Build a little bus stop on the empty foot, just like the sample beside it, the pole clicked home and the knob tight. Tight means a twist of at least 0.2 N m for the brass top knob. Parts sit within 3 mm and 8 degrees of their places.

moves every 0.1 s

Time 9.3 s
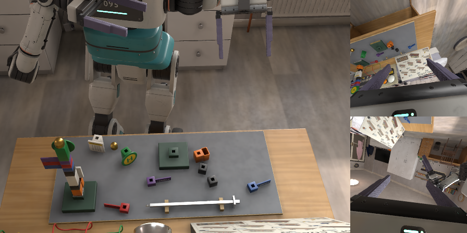C551 R469665474595507468531512594128e371726485 L548697472507573432599487496128e578695564

hold
R500498500 L500497500
R500491500e500491500 L500491500e500491500
R500483500e500483500 L500484500e500483501
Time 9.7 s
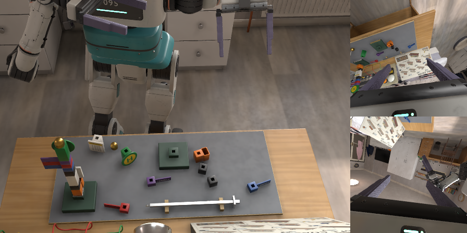C551 R469662473595507468531512594128e371724485 L548694472507573432599487497128e578694563

R500477500e501477499 L500477500e501478498
R500475500e501475497 L500474500e502477496
R500477500e500477498 L500478500e501479498
R500480500e500480500 L500481500e500481500
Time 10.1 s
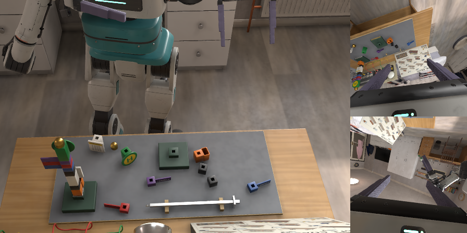C551 R469651474595507468531512594128e371714484 L548684472507573432599487496128e579684562

R500480500e500481501 L500480500e500480501
R500480500e500480501 L500479500e500479501
R500483500e499483502 L500483500e499481504
R500490500e498490504 L500490500e497487506
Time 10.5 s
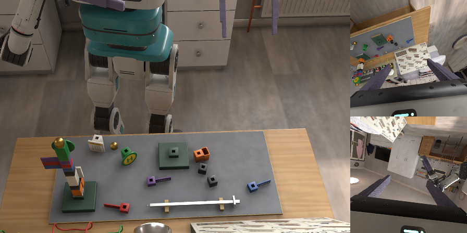C551 R469643473595507468531512594128e371705485 L548676472507573432599487497128e579675563

hold
L500500500
hold
hold
hold
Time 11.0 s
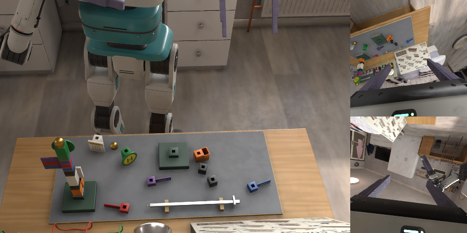C551 R469643473595507468531512594128e370705486 L548675472507573432599487496128e578674564

R504504505503493499500 L492501493503503505500
R509508510506484497500 L483502484506507512500
R508505515510476491500 L472505475510511519500
R503497520513472485500e519535521 L464507469512512524500
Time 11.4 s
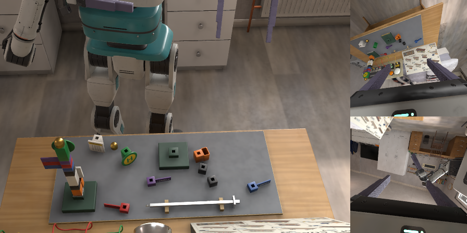C551 R472645478599503490510502599128e372711489 L541677466488578439599504486128e581670556

R490486518515473478500e527538526 L460509465513511527500
R477477513517476473500e530537529 L459510463512509528500
R464472504521480471500e530532530 L459512463511506528500
R455469496524482472500 L461514464511503528500
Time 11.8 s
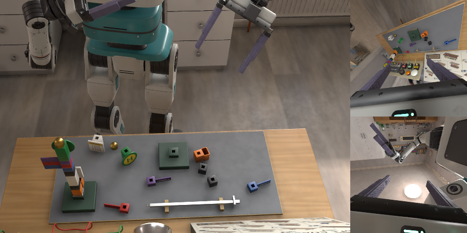C551 R462637483591464521470480593128e384727502 L523681450448575459585547478128e584667539

R448469489526483474500 L462516464510500527500
R444471483529484476500 L463518464509498526500
R443473478531483479500 L464519464509495526500
R444475476531481482500 L465520464509492525500
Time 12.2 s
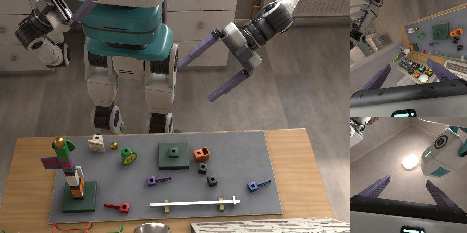C551 R438624475566426516439460568128e391733511 L507689434422554468559580490128e584666526

R448477474532479485500e497504507 L465521465509490525500
R453478473532478487500e489502503 L465521466508488524500
R460480473531477488500e477500500 L467520467508485523500
R467482472531476489500 L470518470509483521500
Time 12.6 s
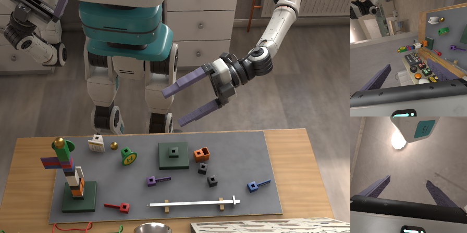C551 R418615463547412495415453521128e385734512 L492698419413528459526596509128e581669514

R476485471532476491500 L475515476509483518500
R483488471533476492500 L480511481509484515500
R489492471534477492500 L485508485509485512500
R495498470534479493500 L488507488508487509500
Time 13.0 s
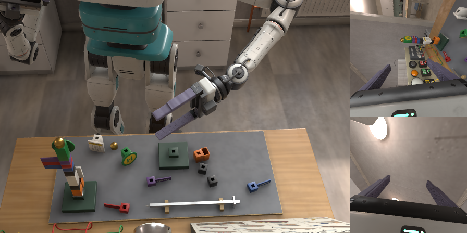C551 R410610450544416468412466467128e359727511 L483704409420515442499596526128e579674508

R500506469536482494500 L491506490507489508500
R504514469538485496500 L493505492507490507500
R506523470539489498500 L495504494508491506500
R505532473538493499500 L495504496508492505500
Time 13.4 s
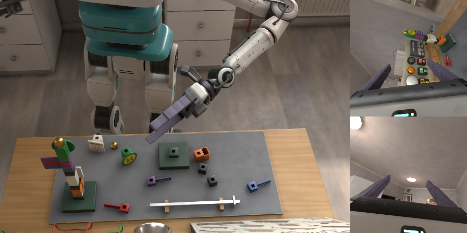C551 R412615437550440438422500437128e328701513 L479707406428514432484592536128e577683507

R502539478537497501500 L496505496509490506500
R500544483535500503500 L497508496512487507500e487544507
R497547490532503506500 L500511498517485507500e484542505
R495550496530504509500 L501514503521484508500e484533501
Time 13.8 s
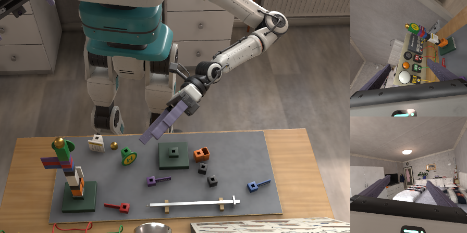C551 R412634429551481416422529445128e317677520 L478710405440522423468581549128e572700509

R493554504530504512500 L504517511525484507500e488520498
R492557512530503515500 L507521519529484506500e493508495
R490559522530501519500 L509524530532487504500e499496493
R489560532530498524500 L511525538534490503500e506488495
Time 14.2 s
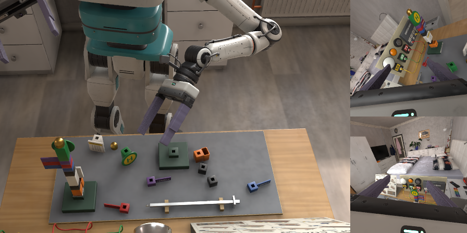C551 R407658434545529416412530463128e315665524 L480719413454549426448552568128e569704508

R491554542528492528500 L514523546534493503500
R494545548525486528500 L516520550532495503500
R497533546520482525500 L516514547527498502500
R499522540516481520500 L514509539522499502500
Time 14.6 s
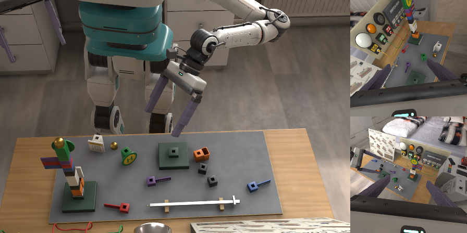C551 R404677451537569438410510457128e316658522 L486727431456574449440518578128e575694510

R500513529511484514500 L511506528516500501500
R501507519507489509500 L508504519510501501500
R501503509504494505500 L504502509505501500500
hold
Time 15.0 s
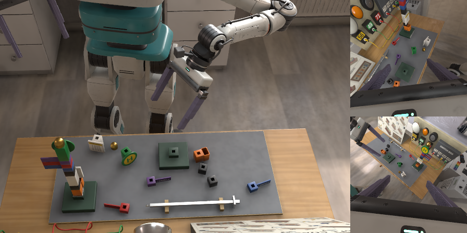C551 R403682463533584456420500440128e318656518 L490729443454582465440500580128e578688513

L500500500
R500500500
hold
B500500505
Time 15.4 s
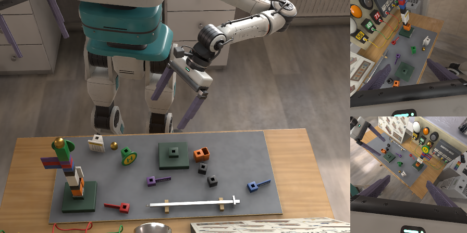C551 R403682463533584457420500440128e318656518 L490729443454582466440500580128e578688512

B500500513
B500500523
R501500500 B500500532
L501500500 B500500541
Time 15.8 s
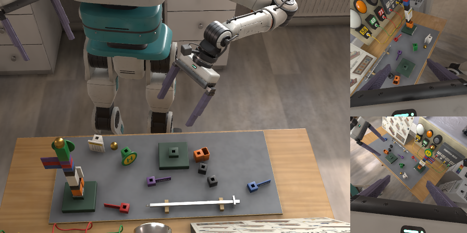C551 R409682460536584459424500435128e321656510 L497729446457582463435500576128e580688521

B500500548
R501500500 B500500555
L500500500500499501500 B500500562
B500500568
